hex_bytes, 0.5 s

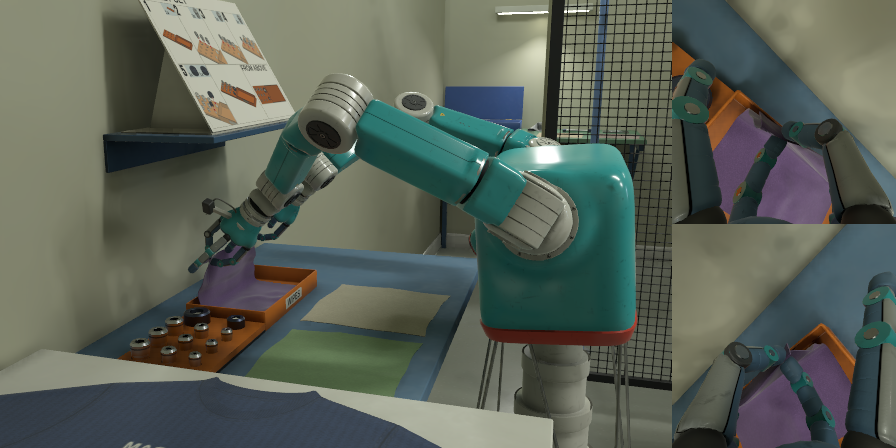R -186 364 1536, -67 71 22, 67 71 -22, 0, tips 0 -7 120, 85 0 117, 0 4 119, -75 0 122. L -250 366 1338, -67 71 21, -68 -70 22, 0, tips 0 7 121, 75 0 122, 0 -6 120, -75 0 122. Base. Camera 488, 0 22 98, 100 1 0

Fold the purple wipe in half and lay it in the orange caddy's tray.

7FE8048A5800800800FFB8008008008008008008008008008008008007FC7FC8A1800800800FFF800800800800800800800800800800800800800800800
